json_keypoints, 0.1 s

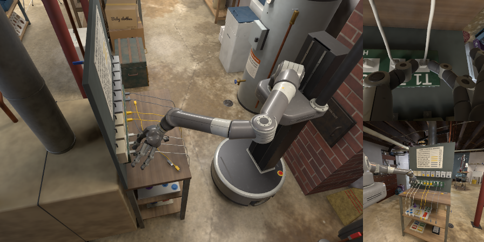R 882 27 918, 74 1 -67, 4 100 6, 17, tips 0 -22 175, 30 93 177, 0 19 178, -30 94 177. Base. Camera 893 680 1919, -23 -59 -77, -95 32 3
{"arm": {"points": [792.8, 25.8, 997.7, 881.4, 8.5, 916.5, 882.8, 45.5, 918.6], "thumb": [0.0, -21.7, 175.1], "index": [30.3, 92.8, 176.6], "middle": [0.0, 18.6, 178.0], "ring": [-30.3, 93.5, 176.9]}, "base": [0.0, 0.0, 0.000]}

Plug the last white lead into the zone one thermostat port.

{"arm": {"points": [773.3, 16.9, 1016.9, 861.7, -3.7, 935.4, 863.3, 40.0, 937.9], "thumb": [0.0, -24.6, 175.5], "index": [30.3, 112.8, 165.7], "middle": [0.0, 23.2, 178.1], "ring": [-30.3, 114.3, 165.4]}, "base": [-0.2, 0.0, 0.000]}
